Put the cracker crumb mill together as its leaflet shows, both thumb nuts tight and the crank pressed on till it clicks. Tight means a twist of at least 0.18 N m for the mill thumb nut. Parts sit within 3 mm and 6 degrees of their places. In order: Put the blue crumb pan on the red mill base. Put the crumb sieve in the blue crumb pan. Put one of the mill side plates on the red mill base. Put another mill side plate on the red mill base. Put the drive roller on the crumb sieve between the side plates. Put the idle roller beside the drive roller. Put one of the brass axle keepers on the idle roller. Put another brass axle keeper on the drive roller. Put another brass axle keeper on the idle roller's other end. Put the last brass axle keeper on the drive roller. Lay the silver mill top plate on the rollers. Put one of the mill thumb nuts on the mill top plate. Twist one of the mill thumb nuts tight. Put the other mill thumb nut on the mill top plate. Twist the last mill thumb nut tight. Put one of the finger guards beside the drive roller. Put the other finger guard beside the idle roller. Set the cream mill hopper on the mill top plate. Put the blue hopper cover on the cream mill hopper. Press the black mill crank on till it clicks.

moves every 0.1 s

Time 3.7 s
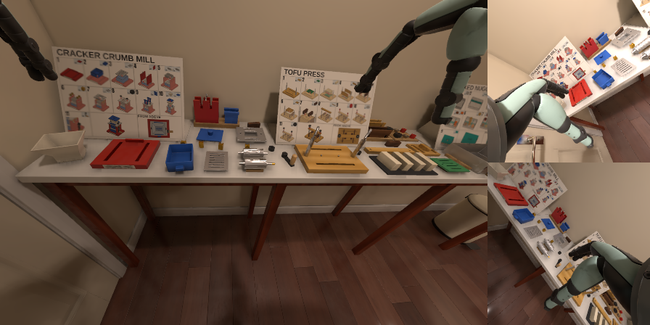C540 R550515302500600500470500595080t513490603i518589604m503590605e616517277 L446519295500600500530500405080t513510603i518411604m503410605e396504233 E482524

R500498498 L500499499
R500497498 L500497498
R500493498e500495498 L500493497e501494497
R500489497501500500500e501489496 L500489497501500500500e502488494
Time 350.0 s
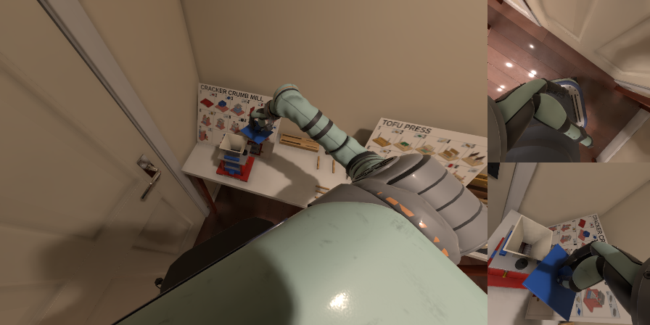C557 R515621366501600500430501572013t513526604i519552605m503552605e588601311 L437738245534551579525414544080t513510603i518411604m503410605e440626200 E471557

R474492494500482500500
R473495492500482501500e484501510
R471497490500482501500e481503509
R471500489500483500500t500514495i498492497e481502509
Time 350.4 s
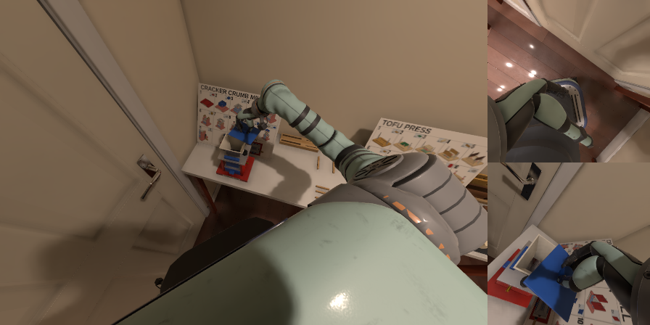C557 R501619362501600500412501547013t513527604i519551605m502553605e581601316 L437738245534551579525414544080t513510603i518411604m503410605e440626201 E471557

R473505489500484500500t500512497i498493498
R476509490500486500500t501514495i498492497
R484509492500490500500t501516495i499491497m501492497
R491507494500495501500t501518494i499490497
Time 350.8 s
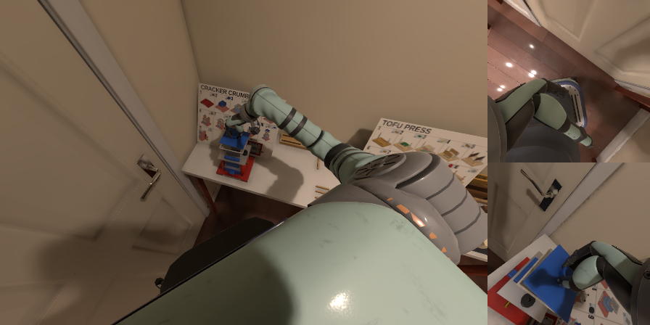C557 R492624358501600501405501530013t513526604i518552605m502553605e574602318 L437738245534551579525414545080t513510603i518411604m503410605e441626201 E471557

R497503497500498501500t501515495i500492497
Rt500511497i500494498m501493498
R500498499
hold
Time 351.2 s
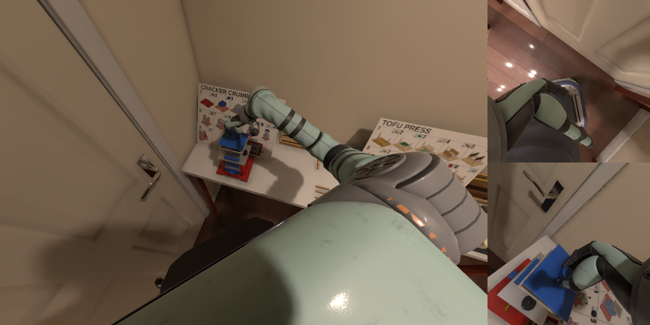C557 R491624358501600501404500529014t513526604i518551605m503553605e573603318 L437738245534551579525414544080t513510603i518411604m503410605e440626201 E471557

Rt500512496
hold
R500499499500499500500
R500501498501498499500
R500503497501497499500
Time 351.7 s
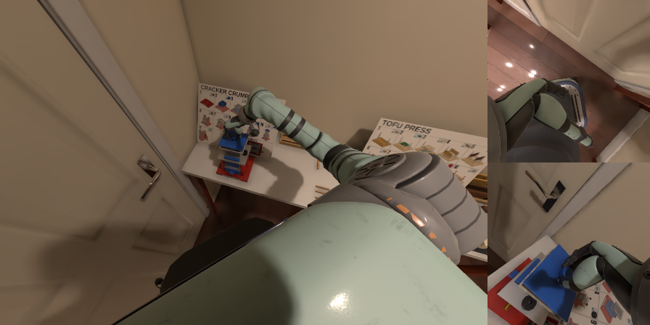C557 R491625358501600501404501527014t513526604i518552605m503553605e573603318 L437738245534551579525414544080t513510603i518411604m503410605e440626201 E471557

R499503497500497500500
R499502498500498500500
R500501499
R500501499
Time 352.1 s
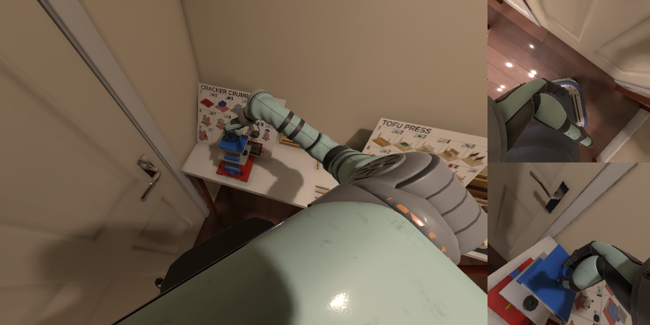C557 R491627357501600501403501524014t513526604i518552605m503553605e573604317 L437738245534551579525414544080t513510603i518411604m503410605e441626201 E471557

hold
R500499499
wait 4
R501499499
hold
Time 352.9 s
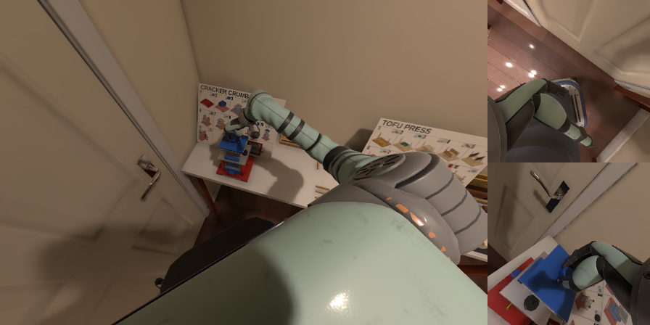C557 R491627357501600501403501524014t513526604i518552605m503553605e573604317 L437738245534551579525414544080t513510603i518411604m503410605e441626201 E471557

hold
R500498499
hold
Ri499494498m501493496
R500498499501501500500
R500498500502501500500
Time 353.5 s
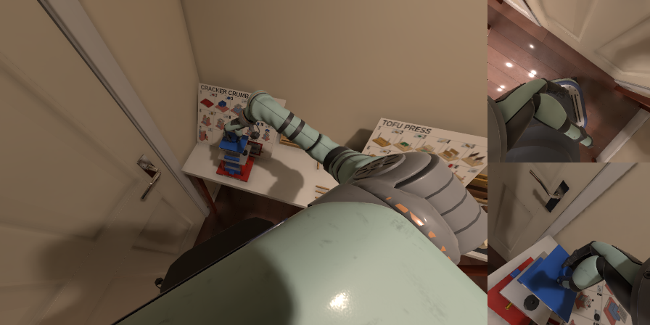C557 R492627357501600502403501525014t513526604i518551605m503553605e573604317 L437738245534551579525414544080t513510603i518411604m503410605e441626201 E471557

R500498500503501500500
hold
R499498499501500500500
hold
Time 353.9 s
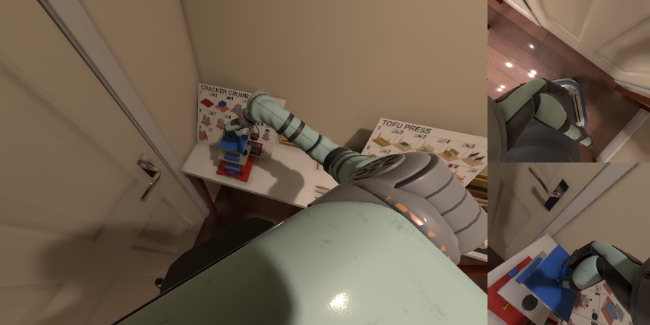C557 R491627357501600505403500526014t513526604i518551605m503553605e573604316 L437738245534551579525414544080t513510603i518411604m503410605e440626201 E471557

R500498499
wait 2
R501499500499500500500
R501499500497500500500
R501498500496499501500
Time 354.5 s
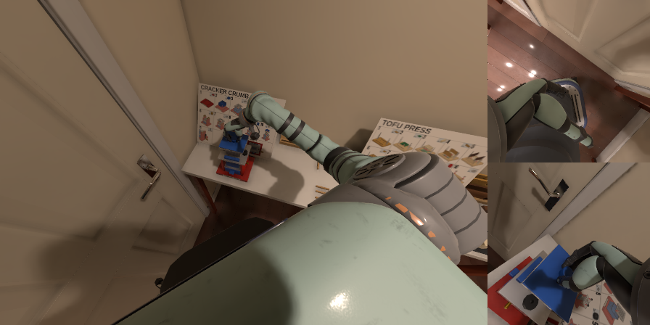C557 R492627357501600503403501526014t513526604i518551605m503553605e573604317 L437738245534551579525414544080t513510603i518411604m503410605e440626201 E471557

R501498500496499501500
R501499500497500500500
R500499500
hold
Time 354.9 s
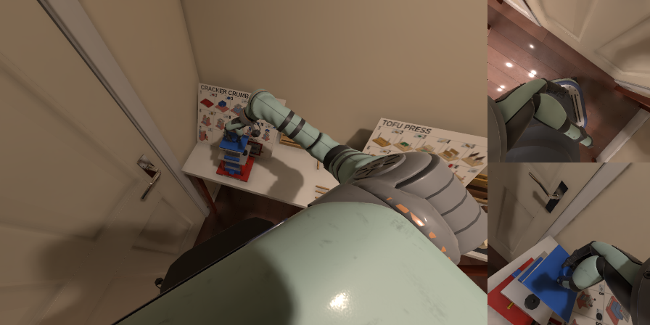C557 R492627358501600498403501525014t513526604i518551605m503553605e573603318 L437738245534551579525414544080t513510603i518411604m503410605e440626201 E471557

hold
hold
R499498499
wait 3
R500499499
R500501499
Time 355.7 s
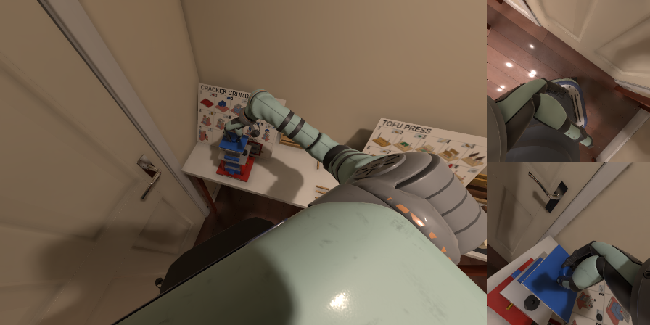C557 R492628358501600498403501525014t513526604i518551605m503553605e573603318 L437738245534551579525414544080t513510603i518411604m503410605e440626201 E471557

R500502499500501500500
R500501499t500509497i499496498m501495498
R500500499500501499500t500503499i500499499m500498499
Rt500499500i500501500m500501500
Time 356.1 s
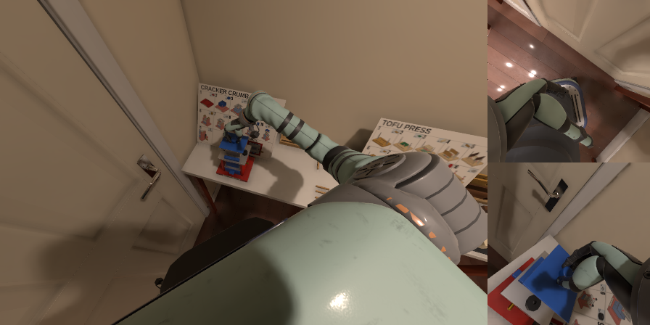C557 R492628358502600498404502526015t513525604i518552604m503553604e573604317 L437738245534551579525414544080t513510603i518411604m503410605e440626201 E471557

Rt500499500i500501500
Rt500498500i500502500m500502500
Rt500498500i500503500m500503500
Rt500496500i500504500m500504500
Rt500497500m500504500
Rt500498500i500503500m500504500
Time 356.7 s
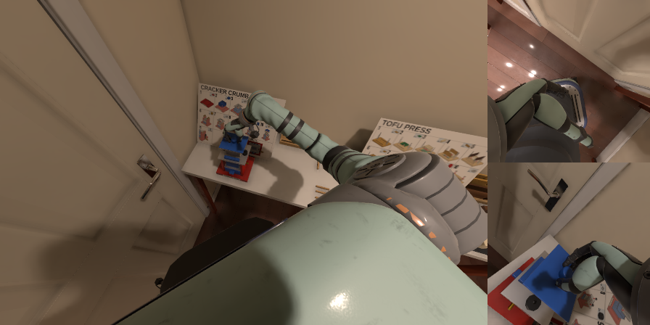C557 R492628358502600498404502526023t512521604i518556604m503557604e573604317 L437738245534551579525414544080t513510603i518411604m503410605e440626201 E471557

Ri500502501
Rm500500501
hold
Rm500499500
Rm500499500
hold
R500498499
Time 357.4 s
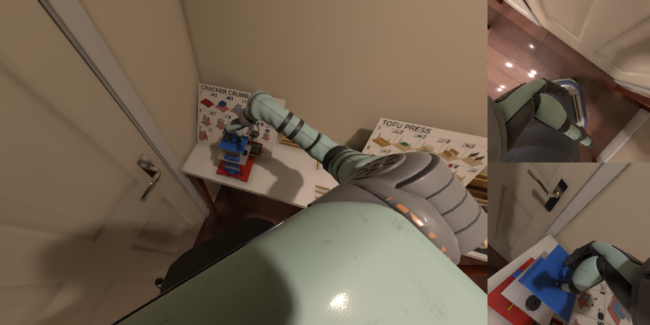C557 R492628358501600498404502526025t512520604i518558605m503558605e573604317 L437738245534551579525414544080t513510603i518411604m503410605e440626201 E471557

R500493499e498500500
R500486500t500498500i500502500m500502500
R503478500500501500500i500502500
R507474500500503501500i500502500m501503500
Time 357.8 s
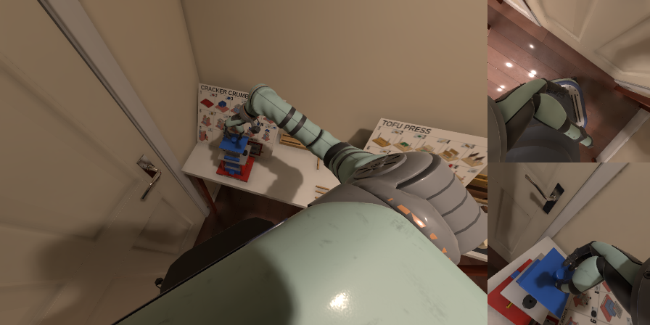C557 R493622358501600498404502528028t512519604i518560605m503560605e574602319 L437739245534551579525414544080t513510603i518411604m503410605e441626201 E471557

R517481501501509501500
R528490502501514501500t500499500
R532500501500517501500e525503483
R532508501500518501500e522508477
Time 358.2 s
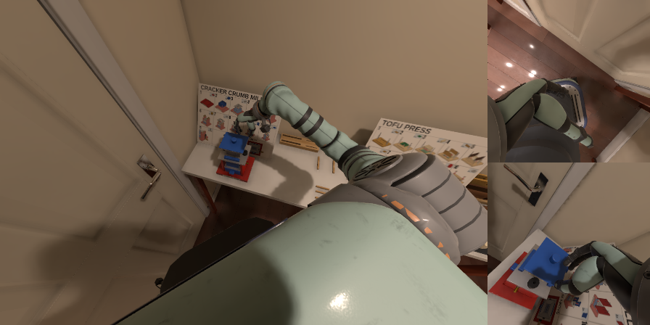C557 R504619359499600499412500548030t512518604i518560605m503561605e583600315 L437738245534551579525414545080t513510603i518411604m503410605e440626201 E471557

R531511500501518501500e520509475
R529513500501518501500
R527515499501518500500i500501500
R526514499501518500500
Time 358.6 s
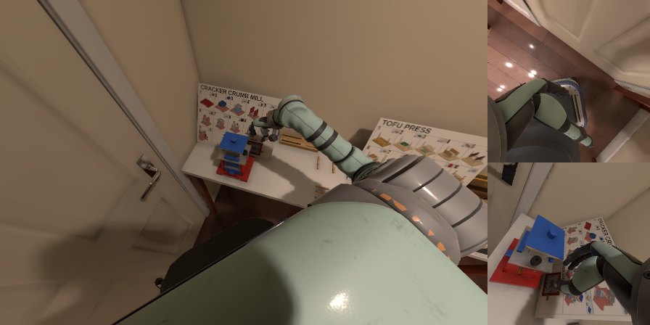C557 R517626359497600501429498571030t512518604i518561605m503561605e591604304 L437738245534551579525414544080t513510603i518411604m503410605e440626201 E471557

R525514499501518500500
R525515498501519500500
R524515497502519500500e503512471
R523514497502518500500e500512471
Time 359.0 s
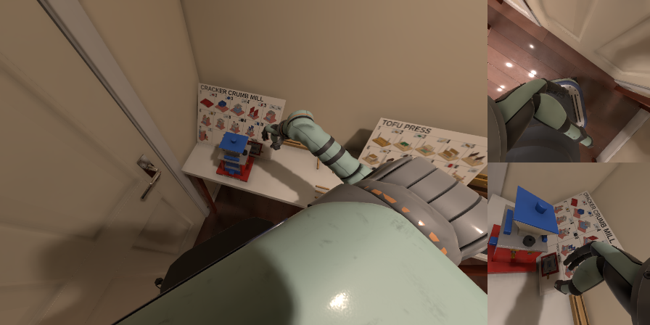C557 R528633359497600503452496588031t512518604i518561605m503561605e595609292 L437738245534551579525414544080t513510603i518411604m503410605e440626201 E471557

R523513497501518500500e499511473
R523513497501518500500
R522513496501518500500
R521513496502519499500
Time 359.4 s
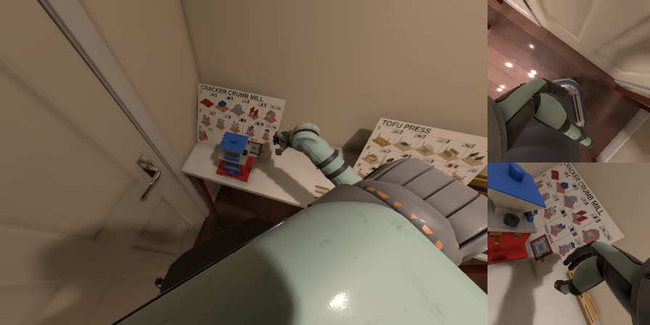C557 R539639357497600506479494597031t512518604i518561605m503561605e594613280 L437738245534551579525414544080t513510603i518411604m503410605e440626201 E471557

R521513496502519499500
R521512495501518499500
R520511495501518499500
R520511495502518499500
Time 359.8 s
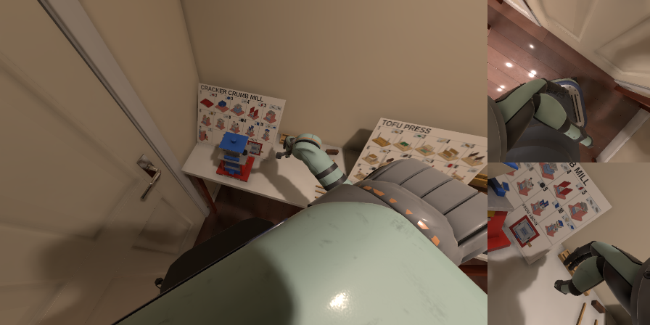C557 R549645355500600508507492599031t512518604i518561605m503561605e590617270 L437738245534551579525414544080t513510603i518411604m503410605e440626201 E471557

R520511495502519499500
R520510495501519500500
R519510494501518499500
R519510494501518499500e488505488
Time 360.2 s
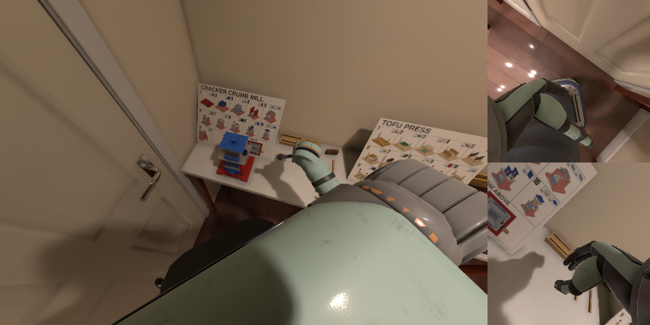C557 R558650353503599510535490593031t512518604i518561605m503561605e584620263 L437738245534551579525414544080t513510603i518411604m503410605e440626201 E471557

R520509494501518499500
R520509493501518499500
R520509493501519499500
R519508493501519498500e485505494
